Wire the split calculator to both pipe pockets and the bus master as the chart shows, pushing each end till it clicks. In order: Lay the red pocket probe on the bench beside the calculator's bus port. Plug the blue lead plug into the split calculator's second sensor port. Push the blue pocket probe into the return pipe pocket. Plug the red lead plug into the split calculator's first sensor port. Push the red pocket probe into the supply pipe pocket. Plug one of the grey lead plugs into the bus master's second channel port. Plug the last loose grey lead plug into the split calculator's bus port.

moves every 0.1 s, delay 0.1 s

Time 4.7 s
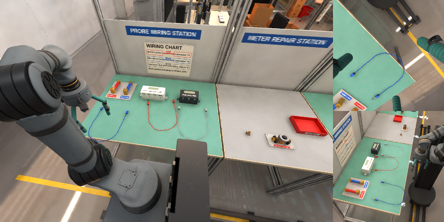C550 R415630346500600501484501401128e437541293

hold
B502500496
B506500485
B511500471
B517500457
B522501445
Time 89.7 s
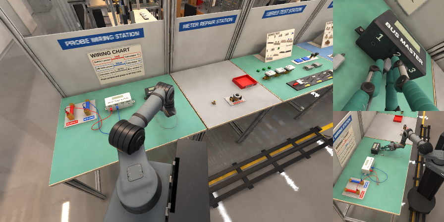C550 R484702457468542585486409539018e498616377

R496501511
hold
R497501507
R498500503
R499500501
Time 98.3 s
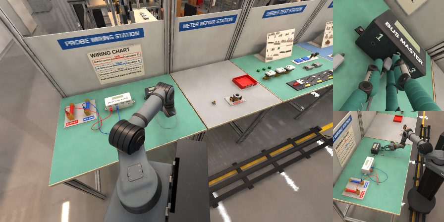C550 R484702456468541585486409539023e498616376

R503487492
R504480483
R500479471
R493484463500500500514
R487492459
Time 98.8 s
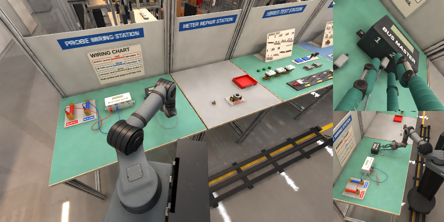C550 R485695448469541585486409539034e500608373

R482501458
R481511461501500501500
R483518470501501501500
R488524488
R494523501
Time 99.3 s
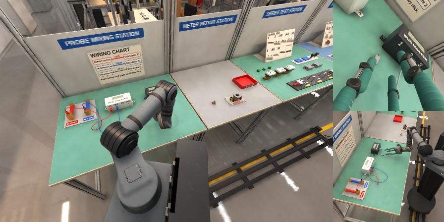C550 R477697428470541586487409538048e501608368

R498513503
hold
hold
R500500500
R499501503
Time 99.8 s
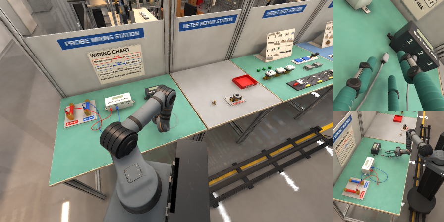C550 R475703428470540586487408538048e500614368

R498503508499498500500
R496506514500496500492
R494509519500494500500
R493511520500494500483
R494511516
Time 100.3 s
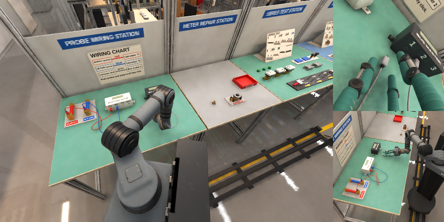C550 R474705434465540584485409538041e498617371

R495510509500499500491
R497507504
R499504502500501499482
R499504501
R499503501499500500500
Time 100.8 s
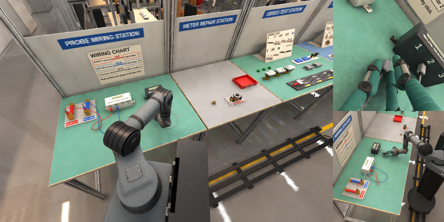C550 R472710439463540584484408537022e496621373

hold
hold
hold
hold
hold
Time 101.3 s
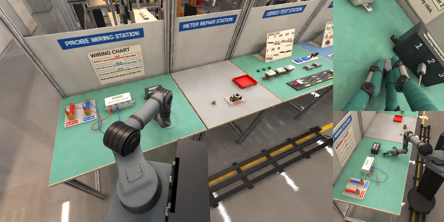C550 R472710439463540584484408537018e496621373

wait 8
R499488500
R495475499
R480473493500501500500
R463480486500502500500
R452492482500503500500
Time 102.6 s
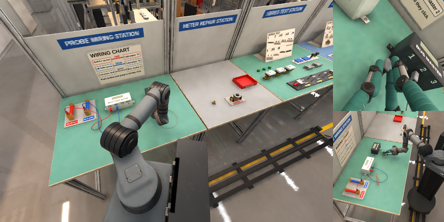C550 R466701437464541583484409538018e492613373

R448501481500503500500
R447506480501503500500
R449506480501503500500
R456505482
R467504487500501500500
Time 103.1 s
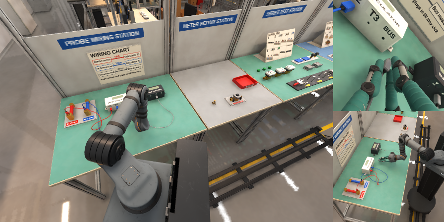C550 R439702427468541585486409539018e466612371

R482503493
hold
R500500500500500500500
hold
hold
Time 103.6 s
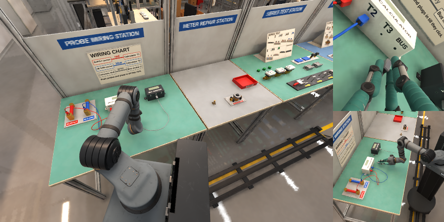C550 R432703424469541586486409539018e456614368

hold
hold
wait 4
R497500508
R494500515
R493500518
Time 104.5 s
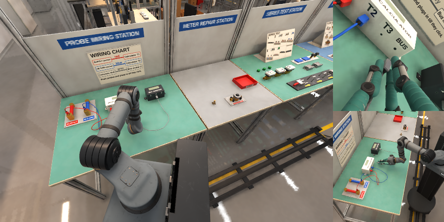C550 R432702426468541586486409539018e455614369

R494499517
R496499512
R497500506
R498500504
R498500505
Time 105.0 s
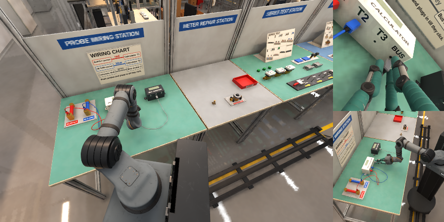C550 R429702433469541586486409539018e452613370

R498500506
R497500507
R497500508
hold
hold
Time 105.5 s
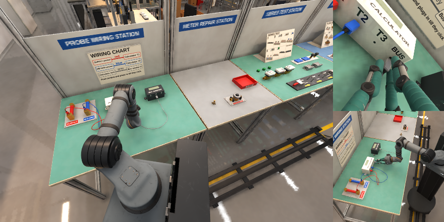C550 R429702435469542585486409540018e451613371

hold
R499500502
R501500497
R504500491
R506500487
R505499487
R503500491
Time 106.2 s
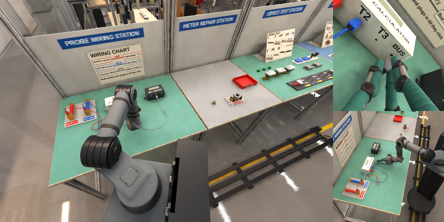C550 R430702430469541586486409539018e453613369

R501501495
hold
R501500500
hold
hold
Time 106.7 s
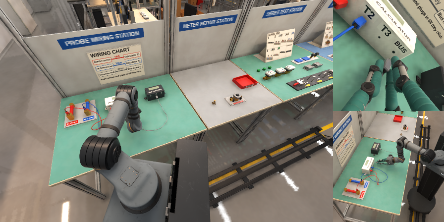C550 R431702428469541586486409539018e454613369

hold
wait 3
R498499504
R496499509500499500500
R496499511
R496499510
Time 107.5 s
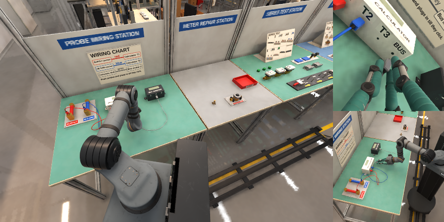C550 R431702430468541585486409539018e454613369

R497498508
R498499505
R498500505
R498500505
R498500506
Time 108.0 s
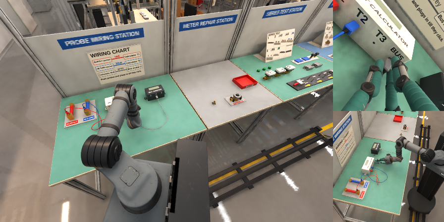C550 R429702434468541585486409539018e452612370

R498500507
R498500506
hold
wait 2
R497501508
R496501511
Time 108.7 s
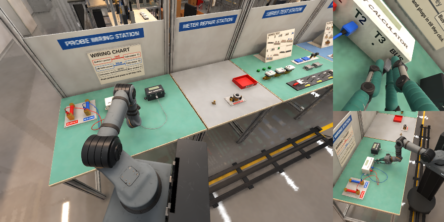C550 R429702435468542585486409539018e451612371

R496500512
R496500511
R496500512
R496500511
R497500508
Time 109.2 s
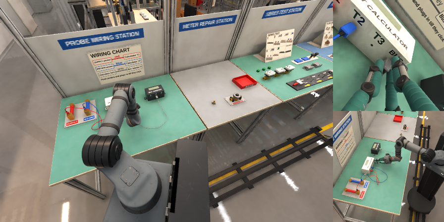C550 R428702437468543585486410540018e450612372

R499500504
R500500501
R501500500
R501500499
hold
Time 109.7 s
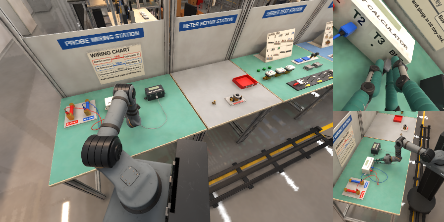C550 R428702436468541585486409539018e451612370

hold
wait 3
R501500499500500500515
R501500499500500500505
hold
hold
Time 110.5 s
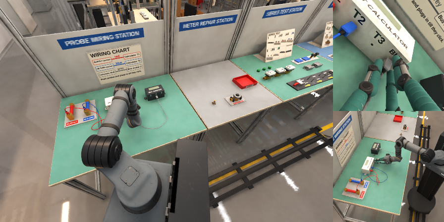C550 R429702436468541585486409539023e452612370

R500497499500500500511
R502488492
R505476483
R504467472
R500462464500500500540
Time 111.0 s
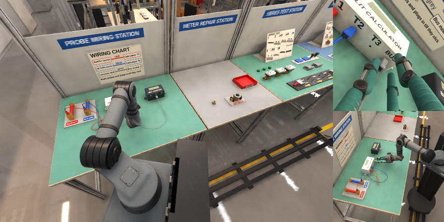C550 R430695430468541585486409539034e453607369

R495462460501500500540
R492464461501500500540
R492470466500500501536
R494478475
R497488487
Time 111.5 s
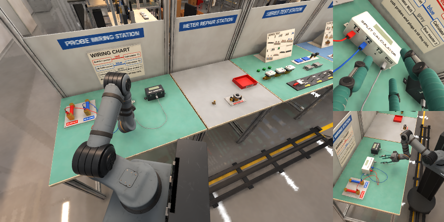C550 R427676411468542585486409539066e452589359

R499496497501499500500
hold
hold
hold
hold
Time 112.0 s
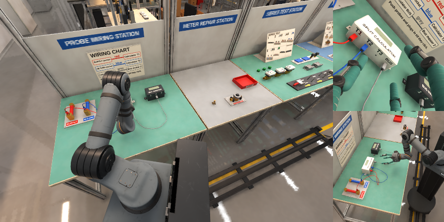C550 R427674409468541585486409538081e452586357

hold
hold
hold
hold
hold
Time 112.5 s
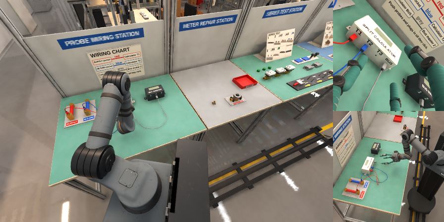C550 R427674409468541585486409538081e452586357

hold
hold
hold
hold
hold
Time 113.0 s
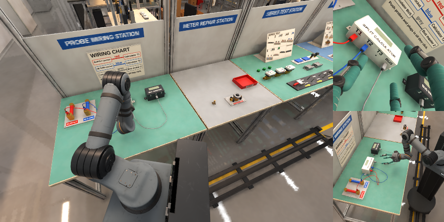C550 R427674409468541585486409538081e452586357

done
